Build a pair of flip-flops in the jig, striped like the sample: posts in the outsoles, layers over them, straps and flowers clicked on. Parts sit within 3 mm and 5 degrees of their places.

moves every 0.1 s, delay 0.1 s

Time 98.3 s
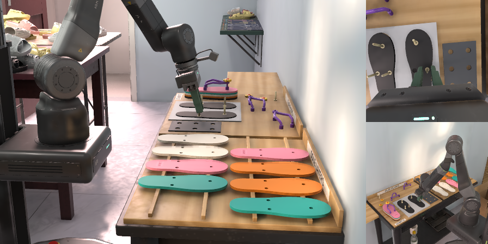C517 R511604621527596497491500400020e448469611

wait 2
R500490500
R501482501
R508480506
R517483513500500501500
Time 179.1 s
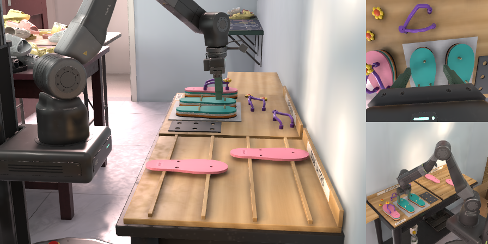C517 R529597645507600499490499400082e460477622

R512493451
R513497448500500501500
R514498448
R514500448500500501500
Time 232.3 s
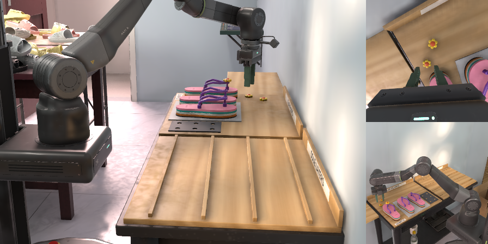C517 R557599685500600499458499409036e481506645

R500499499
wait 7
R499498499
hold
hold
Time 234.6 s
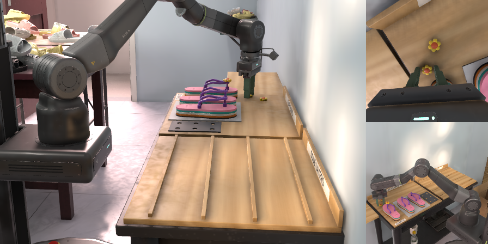C517 R557609685500600500458500409036e483510646

R499499499500500500464
hold
hold
hold
hold
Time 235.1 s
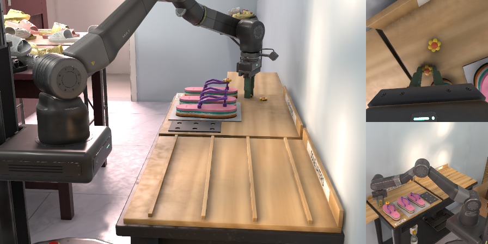C517 R557609685500600500458500409025e483510646

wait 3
R498490497500499500500
R495481493500498500500
R488476483500496500500
R481476473500493500500
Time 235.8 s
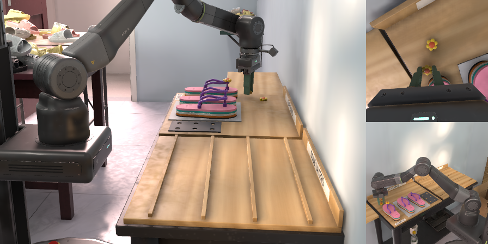C517 R555603682500600500461500408025e480504643

R476475465500490500500
R472476460500489500500
R470479458500489500500
R471481458500489500500
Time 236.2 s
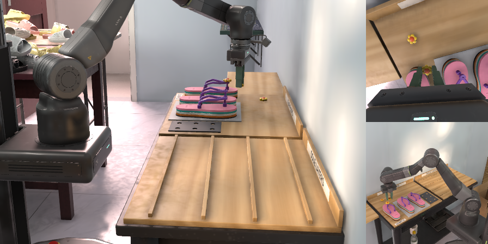C517 R544593666500600501475501403025e470488632

R473485461499489501500
R476489465499490501500
R483495475500493500500
R489500485500496500500
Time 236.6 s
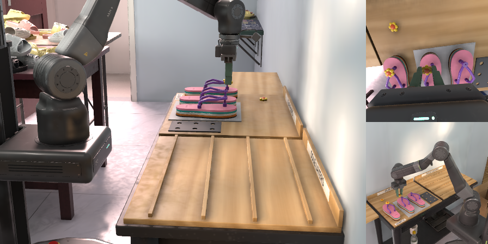C517 R534589652500600501489501401025e462479623

R494502493
hold
hold
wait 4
R500504499
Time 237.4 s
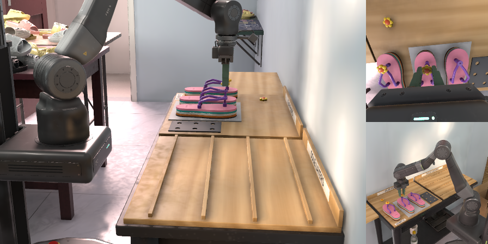C517 R533590650500600500490500400025e462478622

R500508499
R500509499
R499506499
hold
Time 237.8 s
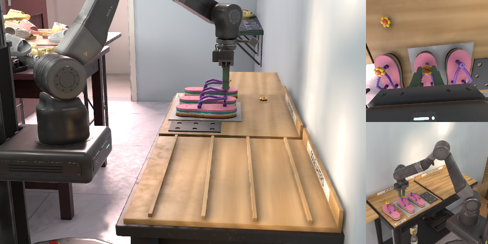C517 R533593650499600500490500400025e463480623

hold
hold
R499502499
R499505499
R499506499
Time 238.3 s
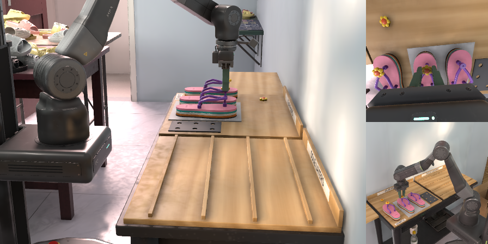C517 R533594650500600500490500400025e464480623

R499508499
R499508499
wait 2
R498504499
R498500499
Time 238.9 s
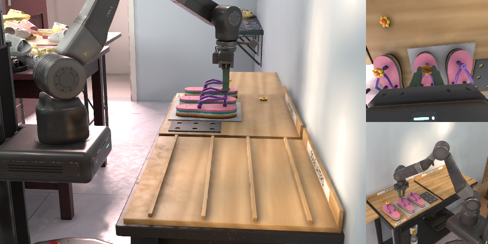C517 R533594650500600501490501400025e464480623

R499498499
R499496499
hold
hold
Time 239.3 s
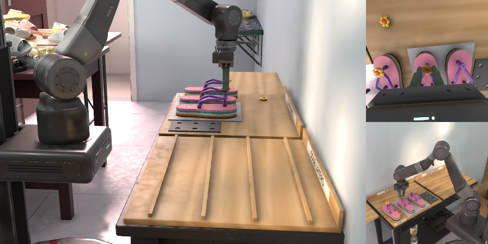C517 R533593650500600500490500400025e463480623

R499499499
hold
hold
hold
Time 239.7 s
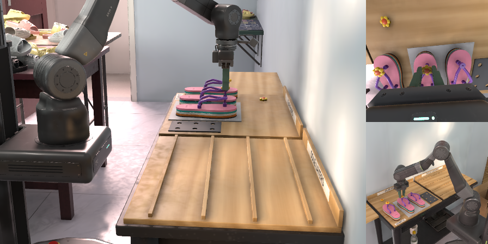C517 R533593650500600500490500400025e463480623

hold
hold
R499500499
R499501499
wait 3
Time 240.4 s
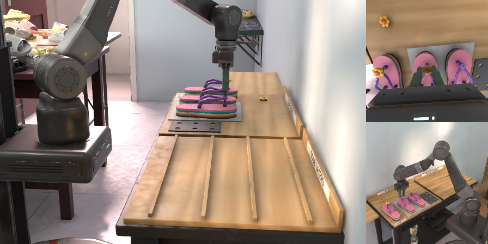C517 R533593650500600500490500400025e464480623

R500499500500499500511
hold
R499499499
hold
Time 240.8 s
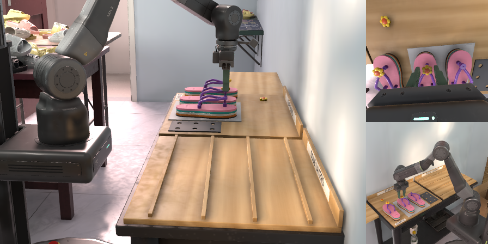C517 R533593650499600500491500400036e464480623

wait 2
R500490500
R503482502500499500500
R514483509500494500500
R526492517500490500500
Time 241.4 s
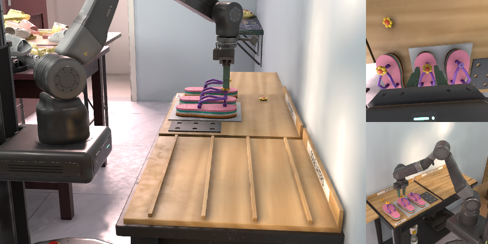C517 R534589651499600500493500400036e463480623

R536503524500486500500
R540511527500484499500
R542516528500483499500
R541516527500484500500
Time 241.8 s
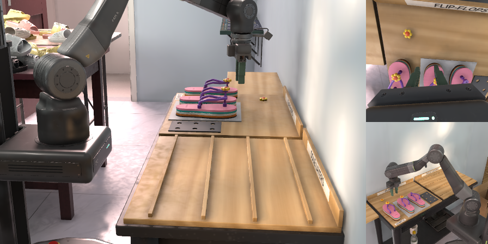C517 R550591661500600499514499401036e476492632

R538515525501485500500
R533513521501487499500
R523509515500491499500
R514505510500494499500
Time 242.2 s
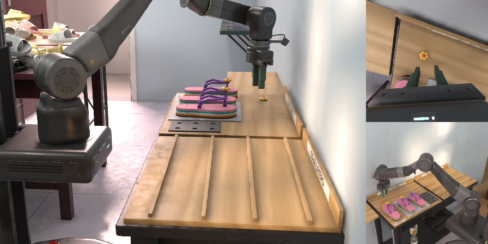C517 R566598672500600500534500406036e486507639

R506501505
hold
R499499499
hold
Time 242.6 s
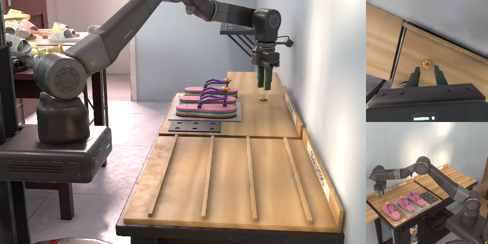C517 R568599674500600500538500407036e488509640

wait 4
R499506499
R499513499
R499519499
R499519500
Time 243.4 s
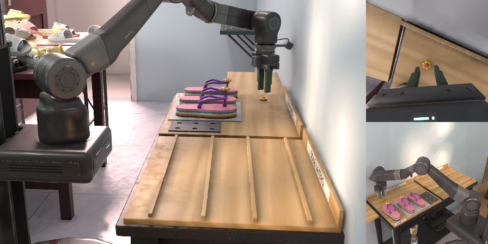C517 R568603674500600500537500407036e489511640

R500515500
R499509499
R499504499
hold
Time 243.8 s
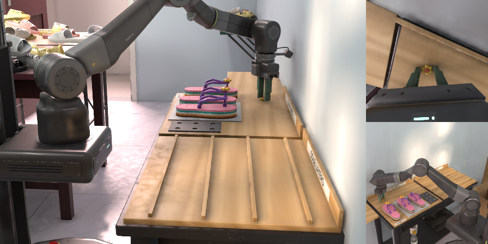C517 R568609674500600499537499407036e490513641

hold
R499499499501500500464
hold
R499499499500500500500
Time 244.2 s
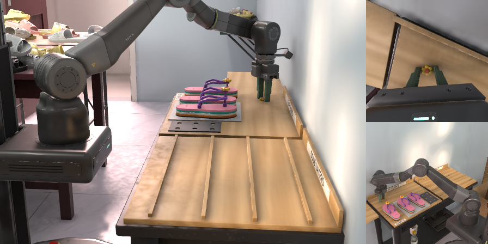C517 R568609674500600500537500407036e490513641

hold
hold
hold
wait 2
R498491497
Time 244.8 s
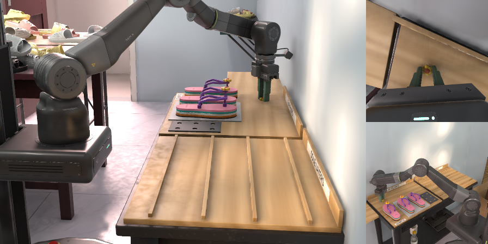C517 R568609674500600500537500407025e490513641

R495484494500501500500
R488479485500504500500
R480480475500507500500
R474481467500509500500
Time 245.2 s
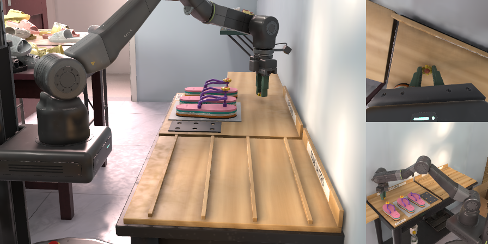C517 R564602668500600500532500405025e485504636

R471482464500511500500
R469483462500511500500
R469484461500511500500
R469486461500511501500
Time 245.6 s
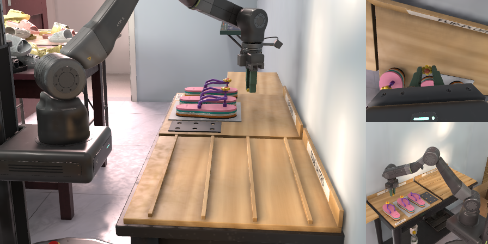C517 R551595652501600500517500401025e475489626

R469487462500511501500
R469488461499511500500
R469489461499511500500
R472491465500510500500
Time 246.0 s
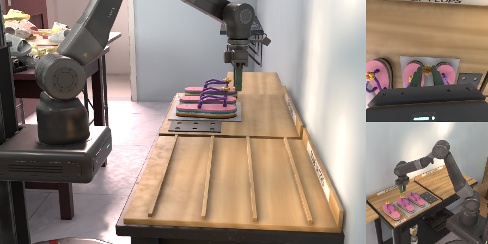C517 R538590636500600500500500400025e465478616

R476494471500509501500
R483498479500506501500
R490501487500503500500
R495501494
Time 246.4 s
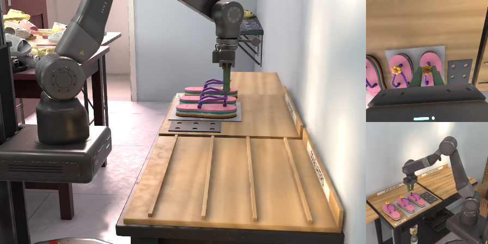C517 R531589626500600500491500400025e459474611

R498501498499501500500
R499500500
hold
hold
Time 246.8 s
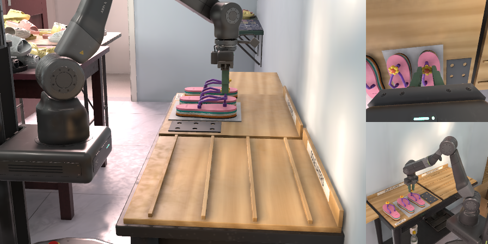C517 R531590626500600499490499401025e459474611

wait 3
R500504500
R500509500
R499509500
R499505499
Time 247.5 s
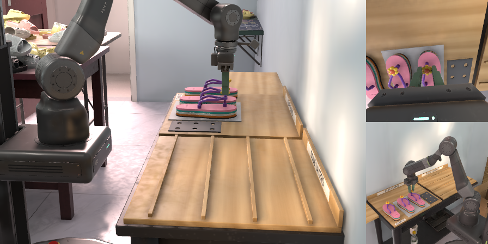C517 R531592626500600499490499400025e461475612

R499502499
hold
hold
hold
R499502500
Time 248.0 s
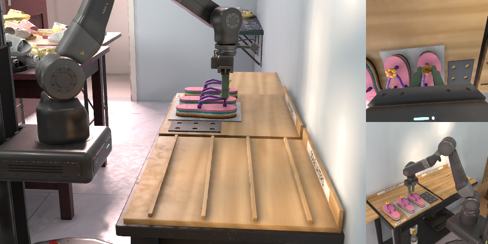C517 R531593626500600500490500400025e461475612

R499505500
R499507499
R499508499
R499508499
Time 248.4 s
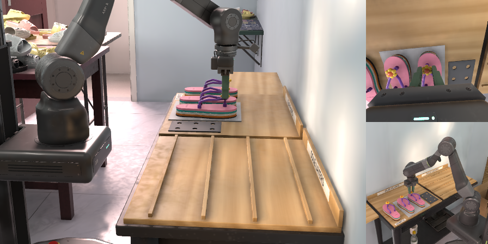C517 R531594626500600500490500400025e462475612

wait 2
R499504499
R499500499
R499498499
R499497499
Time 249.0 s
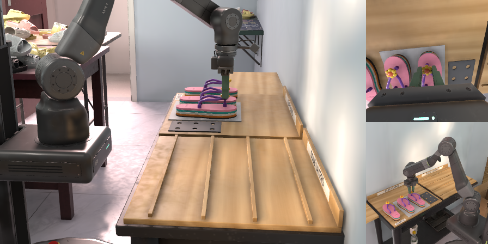C517 R531594626500600500490500400025e462475612

R499497499
hold
hold
hold
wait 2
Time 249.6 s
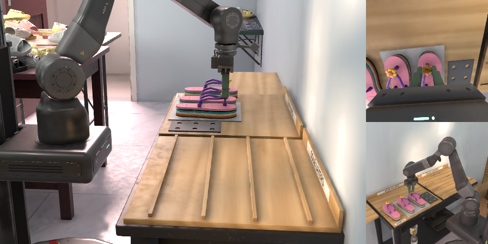C517 R531593626500600500490500400025e461475612

hold
R499500500
R499501500
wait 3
R499500499501500500511
hold
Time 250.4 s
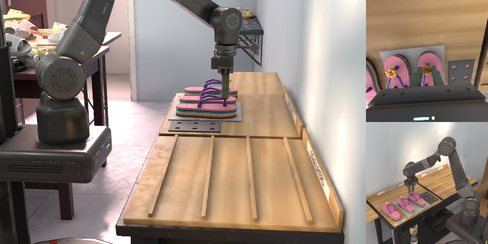C517 R531593626500600500490500400025e462475612

R499499500500500500500
R499499500
hold
hold
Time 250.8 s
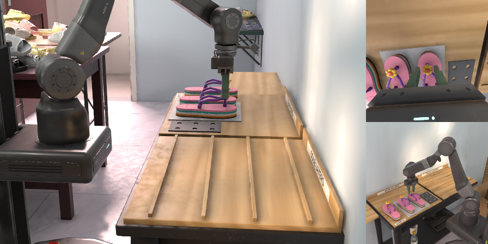C517 R531594626500600500490500400036e462475612

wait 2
R498488500500500500540
R496476502500500500540
R489464507500500500540
R483458512500500500540
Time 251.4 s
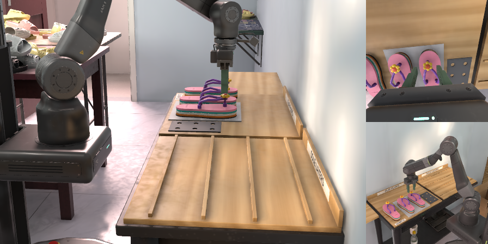C517 R529585628500600500490500400071e456472610

R480458515500500500539
R481464514
R486475510
R491484506
